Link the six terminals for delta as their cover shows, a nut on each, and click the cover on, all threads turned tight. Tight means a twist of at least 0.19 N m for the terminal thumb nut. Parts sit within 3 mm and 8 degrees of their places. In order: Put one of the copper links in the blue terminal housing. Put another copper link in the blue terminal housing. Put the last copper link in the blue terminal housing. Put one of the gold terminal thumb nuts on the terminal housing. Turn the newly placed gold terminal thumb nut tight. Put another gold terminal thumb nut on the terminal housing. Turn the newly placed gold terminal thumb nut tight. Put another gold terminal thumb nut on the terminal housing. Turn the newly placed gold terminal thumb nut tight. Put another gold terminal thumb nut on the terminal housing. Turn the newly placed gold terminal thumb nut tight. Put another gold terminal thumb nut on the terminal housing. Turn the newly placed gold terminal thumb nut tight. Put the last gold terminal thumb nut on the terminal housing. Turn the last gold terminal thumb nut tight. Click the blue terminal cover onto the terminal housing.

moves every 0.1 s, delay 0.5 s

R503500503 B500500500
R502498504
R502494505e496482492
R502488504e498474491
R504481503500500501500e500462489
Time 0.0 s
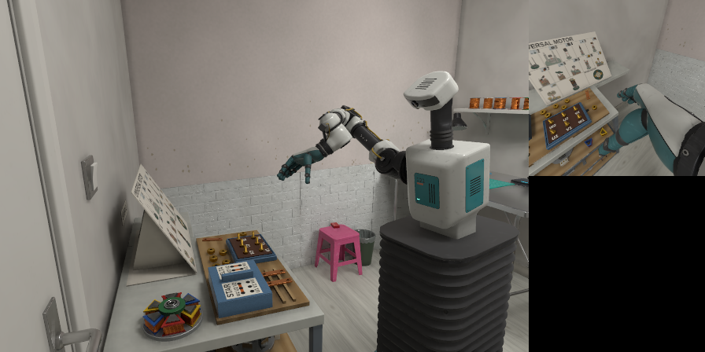C512 R525565541458578454423495564096t515488623i521606624m504606625r487607622l472604602e598519621

R504477503e501455487
R504472503e502451485
R503471504499500500500e502451484
R503472503e501451483
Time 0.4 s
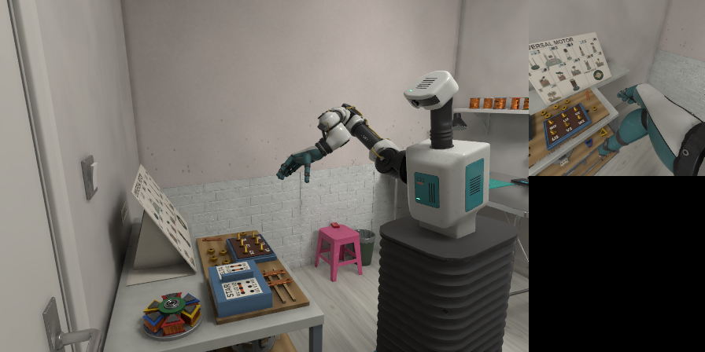C512 R525563541458578454423495563096t515488623i521606624m504606625r487607622l472604602e598516621

R503475503e498453482
R503478503e496455482
R503478503e495456482
R503479503e493457481
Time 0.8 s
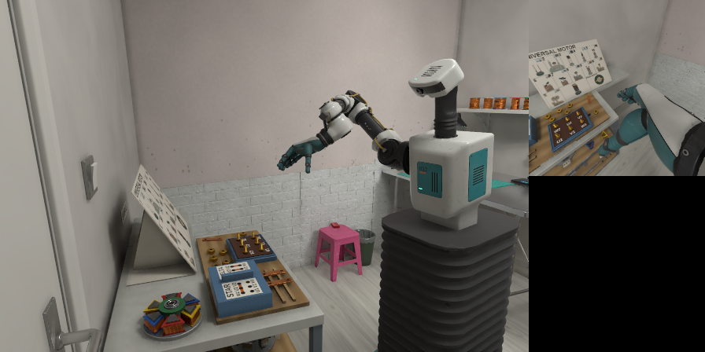C512 R526554541457578454423495563096t515488623i521606624m504606625r487607622l472604602e602503619

R502477503e494456481
R502477503e492457480
R502476503e492458480
R503478503e491459481
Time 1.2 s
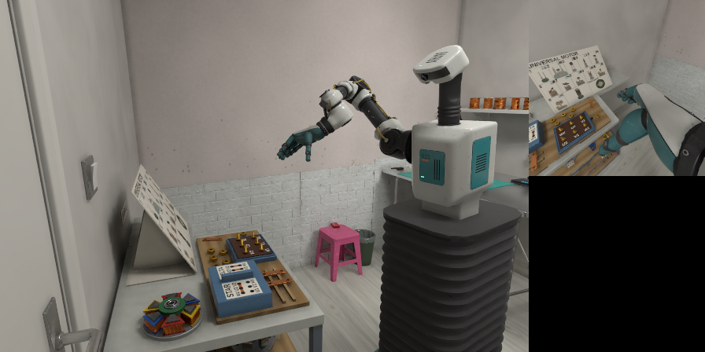C512 R526544541457578454423495563096t515488623i521606624m504606625r487607622l472604602e606488617

R503477503e491459480
R503477503e490459480
R502475503e491459480
R502476502e490461480
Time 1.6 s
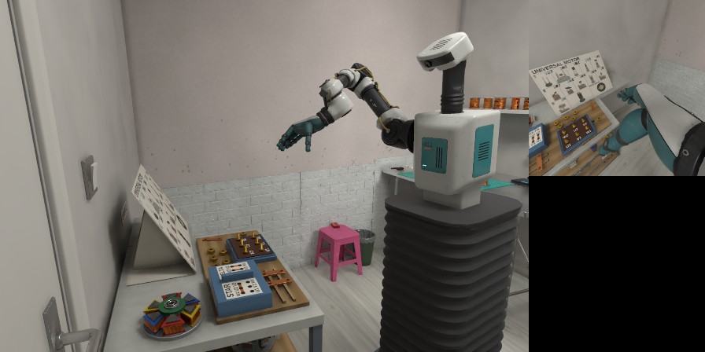C512 R525535541457578454423495563096t515488623i521606624m504606625r487607622l472604602e607476614

R502478502e489463481
R502479502e488464481
R502477502e488464481
R503477502e488464481
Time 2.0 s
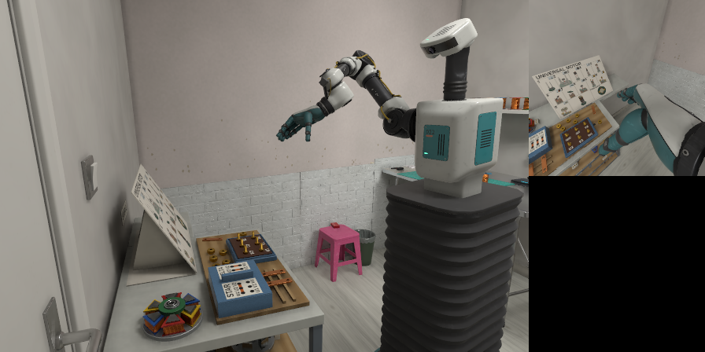C512 R525527541457578454423495563096t515488623i521606624m504606625r487607622l472604602e608464613

R503478502500500499500e487465482
R503482503e484466481
R502487503e484471481
R503493503e486480482
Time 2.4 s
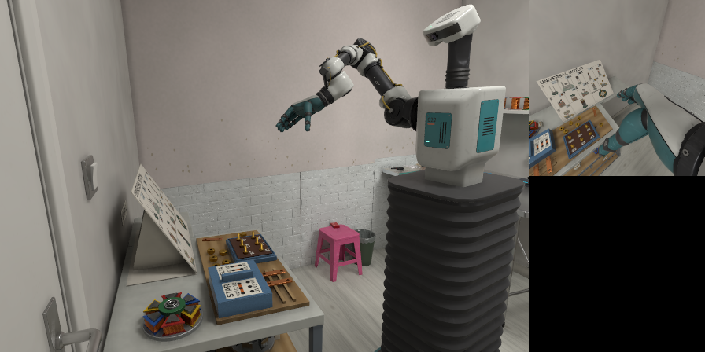C512 R525518541457578454423495563096t515488623i521606624m504606625r487607622l472604602e609453611

hold
R503499502500500500500
hold
hold
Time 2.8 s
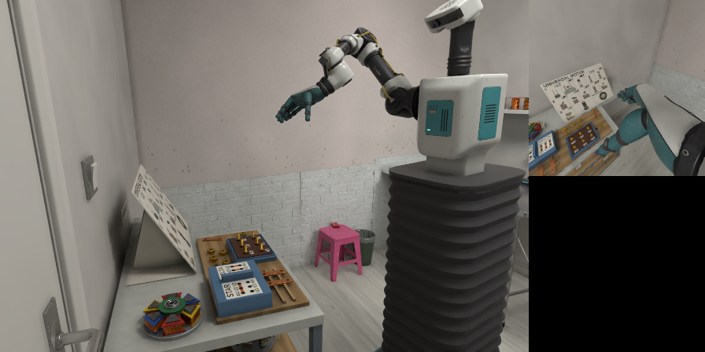C512 R525510541458578454423496563096t515488623i521606624m504606625r487607622l472604602e609442610

R503498503
hold
B505501502
B512503505
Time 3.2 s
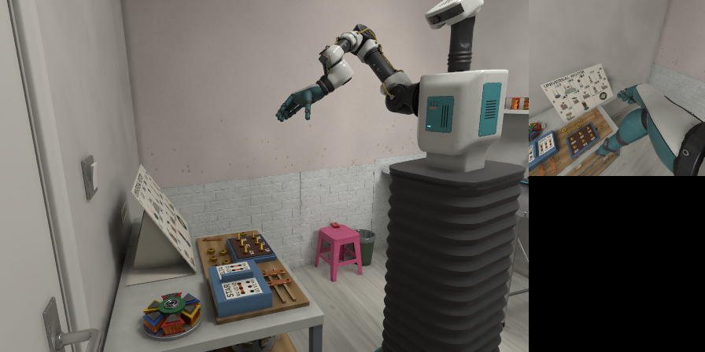C512 R525510541458578454423496563096t515488623i521606624m504606625r487607622l472604602e608439609

B521505507
R496501497 B529507509
R495502494 B536509512
R496501492 B541510515
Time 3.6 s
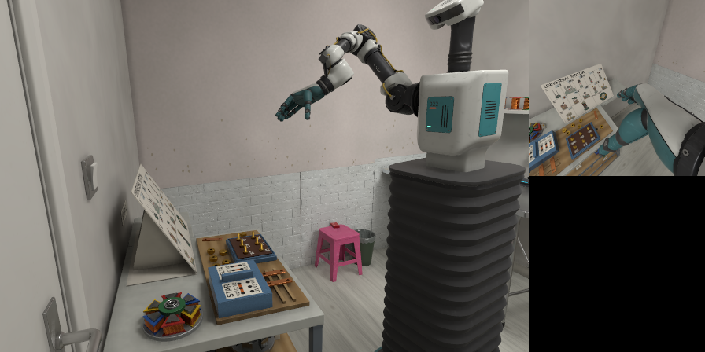C512 R525509541458578454423496563096t515488623i521606624m504606625r487607622l472604602e608440610

B545510519
B548508521
B548508521
B546507520
